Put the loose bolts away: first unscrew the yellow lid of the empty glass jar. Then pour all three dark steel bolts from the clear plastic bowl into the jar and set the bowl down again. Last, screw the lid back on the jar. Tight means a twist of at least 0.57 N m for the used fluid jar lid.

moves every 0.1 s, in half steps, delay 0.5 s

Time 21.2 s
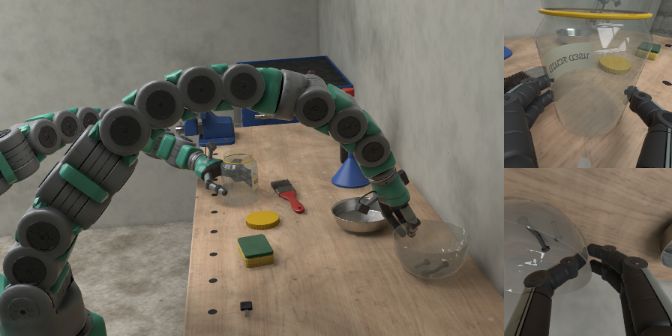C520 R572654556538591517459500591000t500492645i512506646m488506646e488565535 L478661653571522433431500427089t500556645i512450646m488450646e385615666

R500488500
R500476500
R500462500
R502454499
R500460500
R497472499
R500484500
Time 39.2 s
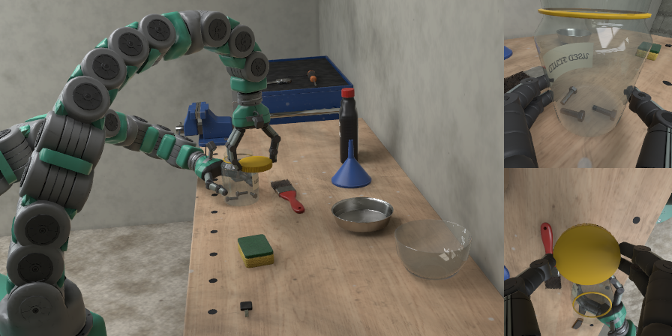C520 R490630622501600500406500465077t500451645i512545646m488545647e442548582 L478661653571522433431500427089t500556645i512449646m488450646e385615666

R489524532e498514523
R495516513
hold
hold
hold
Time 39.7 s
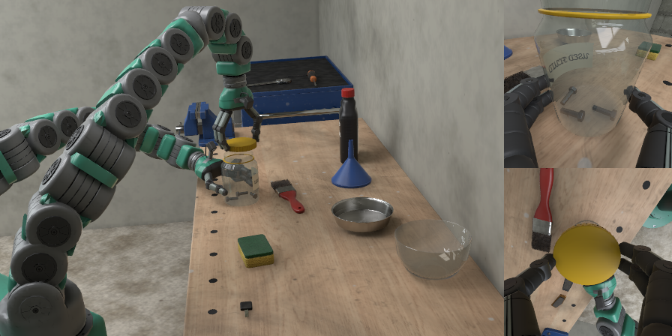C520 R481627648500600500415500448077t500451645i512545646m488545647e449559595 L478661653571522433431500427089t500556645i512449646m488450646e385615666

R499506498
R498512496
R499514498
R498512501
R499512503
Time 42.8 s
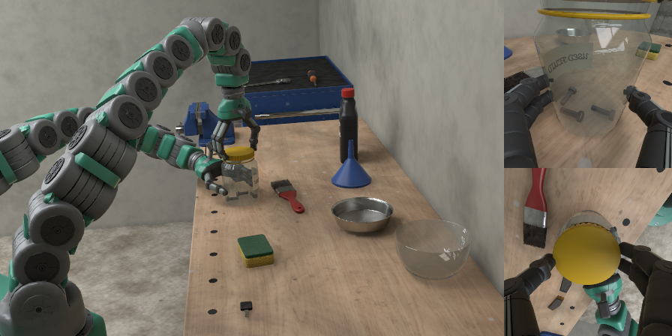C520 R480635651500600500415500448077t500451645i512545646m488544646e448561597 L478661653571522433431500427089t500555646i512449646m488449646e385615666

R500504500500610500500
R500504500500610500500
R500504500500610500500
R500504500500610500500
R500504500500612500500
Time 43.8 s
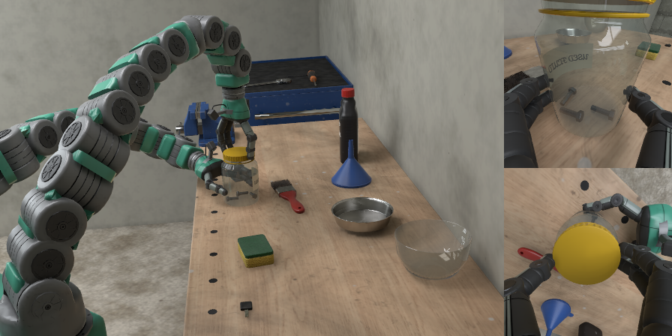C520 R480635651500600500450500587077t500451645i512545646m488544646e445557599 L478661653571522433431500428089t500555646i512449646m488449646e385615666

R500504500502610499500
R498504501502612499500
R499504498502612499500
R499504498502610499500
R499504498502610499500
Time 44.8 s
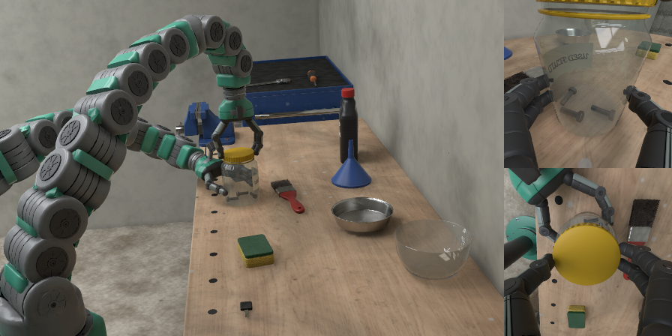C520 R481636651500600500600500509077t500451645i512545646m488544646e445556600 L478661653571522433431500428089t500555646i512449646m488449646e385615666

R499504498500536500500
R499504498500534500500
R499504498500532500500
R499504498500526500500
R499504498500518500500
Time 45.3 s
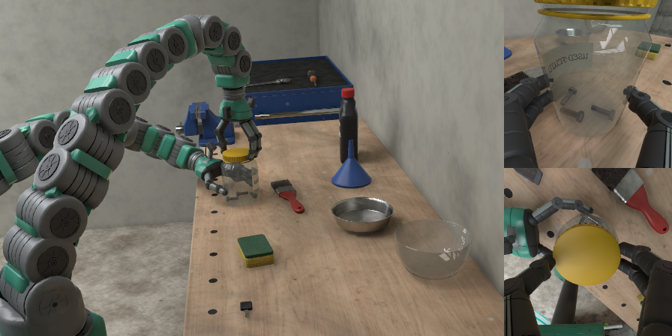C520 R481636651500600500579500439077t500451645i512545646m488544646e444555600 L478661653571522433431500428089t500555646i512449646m488449646e385615666

R499504498501516502500
R500500500500500500500 L500500500500500500500
hold
hold
hold
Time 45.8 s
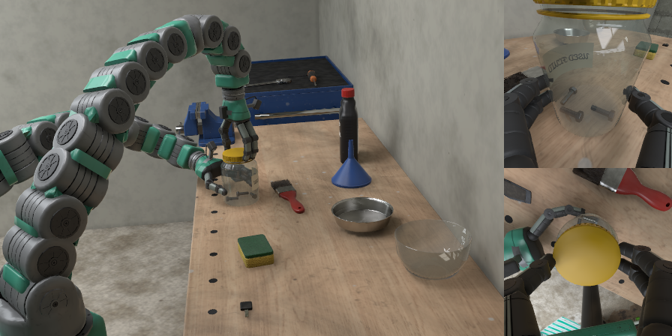C520 R481636651501600500561500421076t500451645i512545646m488544646e444555600 L478661653569522431430500429089t500555646i512448646m488449646e386616666

hold
R500500500500506500500
R500500500500510500500
R500502500500512500500
R500502500500512500500
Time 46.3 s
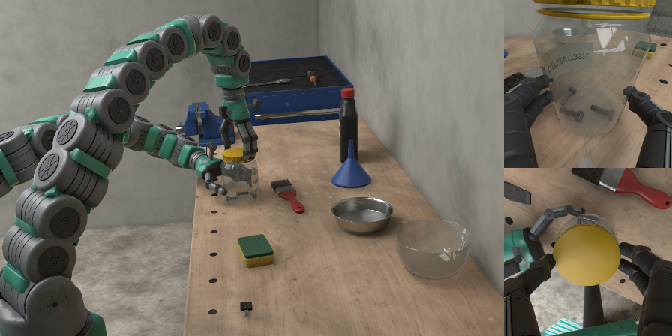C520 R480636651501600500560500420077t500451645i512545646m488544646e444555600 L478661653568522431429499430089t500555646i512448646m488449646e387617666

hold
hold
hold
R500500500t500514500i500489500m500489500 Lt500487501i500511500m500510500
Rt500501500i500499500m500500501 Lt500499500i500500501m500500501
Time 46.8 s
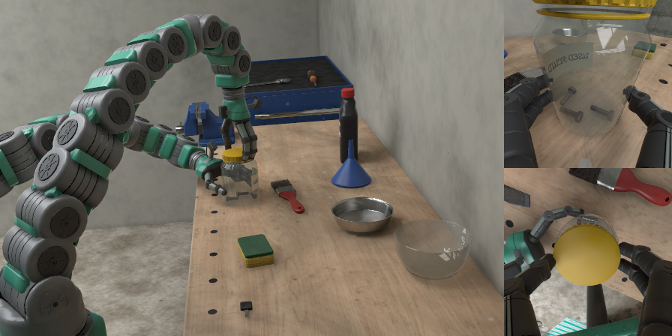C520 R480636651500600500556500417076t500451645i512545646m488544646e444555600 L478661653568522430428499430089t500555646i512448646m488449646e387617667

Rt500499500i500501500m500501500 Lt500501500i500499500m500499500
Rt500499500i500501500m500501500 Lt500501500i500499500m500499500
R500500500t500498500i500502500m500501500 Lt500502500i500498500m500498500
Rt500498500i500502500m500502500 Lt500502500i500498500m500498500
R500498500t500492500i500509500m500510500 Lt500507500i500492500m500492500
R500494500t500489500i500514500m500517499 L498502501t500511500i500488500m500487500
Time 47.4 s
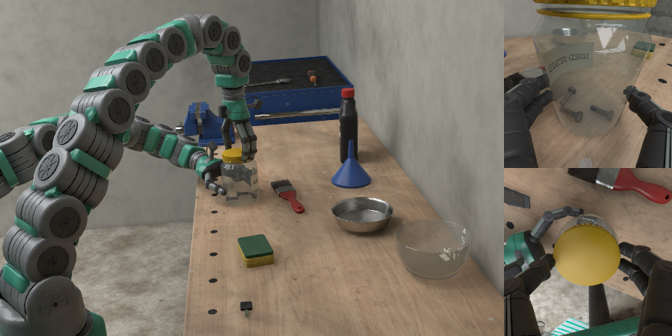C520 R480636651500600500555500417079t500449645i512546647m488546647e444555600 L478661653568522430428500430092t500556645i512447647m488447647e387617667

R500480500t500486500i500517500m500521499 L497502504t500513500i500486500m500485500
R500464500t500484500i500517500m500517499 L493500508t500510500m500487499
R500446500t500488500i500510500m500508500 L484496517i500492500
R501436502t500494500i500508499m500505500 L471490527t500503500m500497500
R500440500t500497500i500504500 L458480541
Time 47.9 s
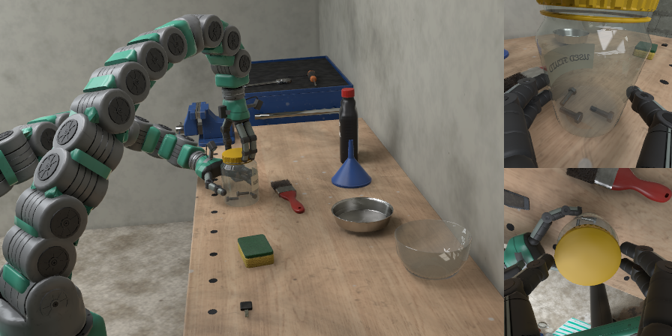C520 R480635651500600500554500416091t500444645i512552647m488553647e444555600 L478661653569522431429500429103t500562646i512441647m488442647e386616666

R500456500t500499500 L447470550
R500476500 L445460551
L448456548
L458460541
L468470531e471476527
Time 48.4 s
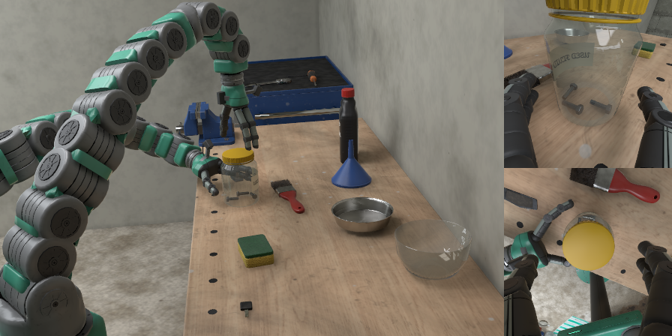C520 R480623651501600500554500416126t500426645i512572646m488573646e445551599 L473660658569522431430500429126t500574645i512426647m488426646e381615670

R500498500 L485484514e484482521
L494494505
hold
hold
R500500500 L502500499
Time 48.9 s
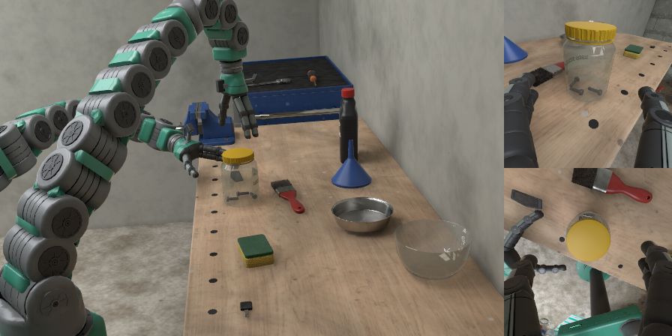C520 R480618651500600500554500416126t500425645i512574647m488574646e445551599 L460650670569522432430500429126t500575645i512426647m488426647e371608677

hold
hold
L502500499
hold
hold
hold
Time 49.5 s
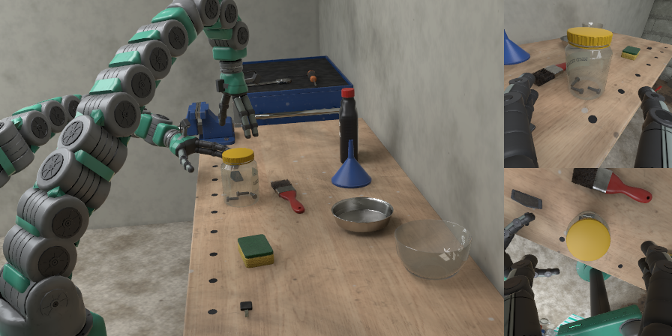C520 R480618651500600500554500416126t500425645i512574647m488574646e445551599 L459648671569522431430500429126t500575645i512426647m488426647e370608678

hold
hold
hold
hold
hold
hold
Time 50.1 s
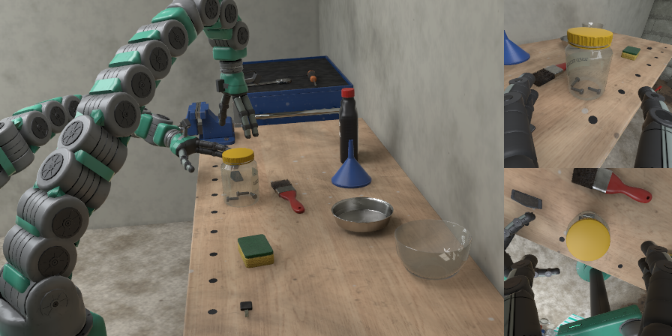C520 R480618651501600500554500416126t500425645i512574647m488574646e445551599 L459648671569522431430500429126t500575645i512426647m488426647e371608678

hold
hold
hold
hold
hold
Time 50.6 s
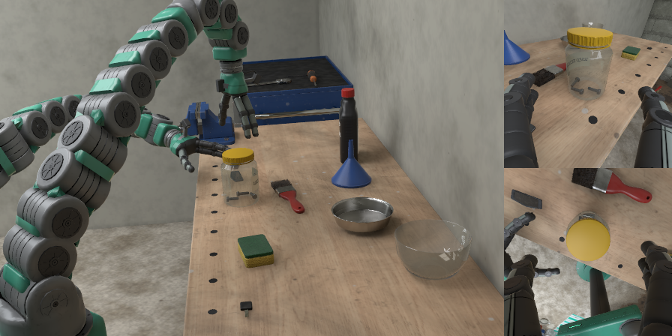C520 R480618651501600500554500416126t500425645i512574647m488574646e445551599 L459648671569522431430500429126t500575645i512426647m488426647e371608678

done
